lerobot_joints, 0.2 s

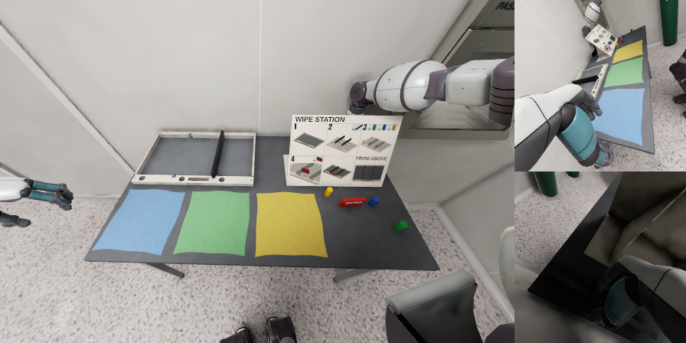R joints 119 55 -131 62 114 -67 -161, 748 -650 46, 48 -17 -86, -81 29 -51, 29, tips 22 33 153, 33 81 155, 9 83 154. L joints 57 91 -45 104 123 -62 -68, 542 506 194, 0 0 -100, -35 94 -1, 74, tips 21 -10 153, 30 -105 154, 6 -105 155. Torso joints 486. Base. Head -15 52. Camera 186 -20 644, 60 -16 -78, -26 -97 0
{"right_j1.pos": 118.5, "right_j2.pos": 55.4, "right_j3.pos": -131.1, "right_j4.pos": 62.4, "right_j5.pos": 114.3, "right_j6.pos": -66.9, "right_j7.pos": -161.4, "right_grip.pos": 24, "right_thumb_x.pos": 21.8, "right_thumb_y.pos": 33.1, "right_thumb_z.pos": 153.3, "right_index_x.pos": 33.2, "right_index_y.pos": 81.3, "right_index_z.pos": 155.0, "right_middle_x.pos": 8.9, "right_middle_y.pos": 83.1, "right_middle_z.pos": 154.4, "left_j1.pos": 57.3, "left_j2.pos": 90.9, "left_j3.pos": -45.1, "left_j4.pos": 104.0, "left_j5.pos": 122.9, "left_j6.pos": -61.8, "left_j7.pos": -67.7, "left_grip.pos": 63, "left_thumb_x.pos": 21.3, "left_thumb_y.pos": -10.5, "left_thumb_z.pos": 153.0, "left_index_x.pos": 29.8, "left_index_y.pos": -105.3, "left_index_z.pos": 154.5, "left_middle_x.pos": 5.6, "left_middle_y.pos": -105.3, "left_middle_z.pos": 154.5, "t1.pos": 486.0, "forward.pos": 0.0, "left.pos": 0.0, "turn_left.pos": 0.0, "pan.pos": -14.9, "tilt.pos": 51.6}

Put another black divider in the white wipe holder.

{"right_j1.pos": 116.5, "right_j2.pos": 55.4, "right_j3.pos": -128.8, "right_j4.pos": 61.7, "right_j5.pos": 113.0, "right_j6.pos": -67.0, "right_j7.pos": -161.1, "right_grip.pos": 17, "right_thumb_x.pos": 21.8, "right_thumb_y.pos": 37.1, "right_thumb_z.pos": 153.3, "right_index_x.pos": 33.2, "right_index_y.pos": 75.2, "right_index_z.pos": 155.0, "right_middle_x.pos": 8.9, "right_middle_y.pos": 78.1, "right_middle_z.pos": 154.4, "left_j1.pos": 57.3, "left_j2.pos": 90.9, "left_j3.pos": -45.1, "left_j4.pos": 103.9, "left_j5.pos": 123.0, "left_j6.pos": -61.8, "left_j7.pos": -67.7, "left_grip.pos": 63, "left_thumb_x.pos": 21.4, "left_thumb_y.pos": -9.9, "left_thumb_z.pos": 152.8, "left_index_x.pos": 29.8, "left_index_y.pos": -105.3, "left_index_z.pos": 154.4, "left_middle_x.pos": 5.6, "left_middle_y.pos": -105.9, "left_middle_z.pos": 154.2, "t1.pos": 486.1, "forward.pos": -0.1, "left.pos": 0.1, "turn_left.pos": 0.0, "pan.pos": -14.9, "tilt.pos": 51.6}
